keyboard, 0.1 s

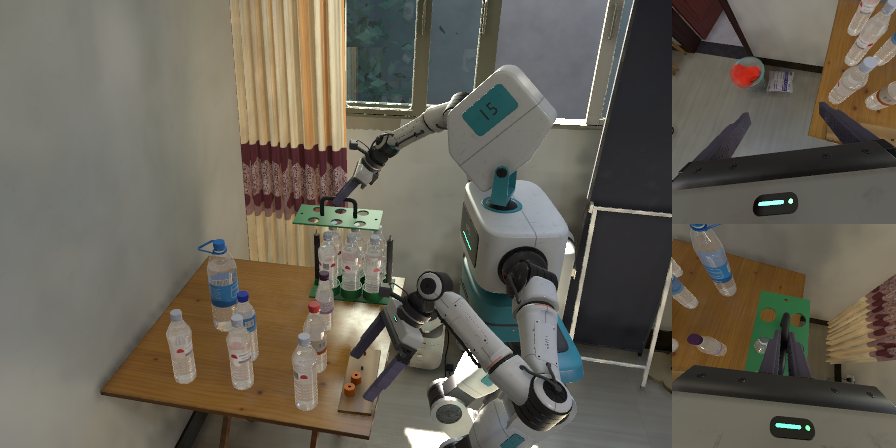R -1 850 1788, -60 79 17, 18 -8 98, 13. L 54 917 1038, -57 82 -10, -17 0 99, 128. Base. Camera 1876, 0 46 89, 100 1 0

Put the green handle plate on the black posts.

R> d15 s3 e1 x13
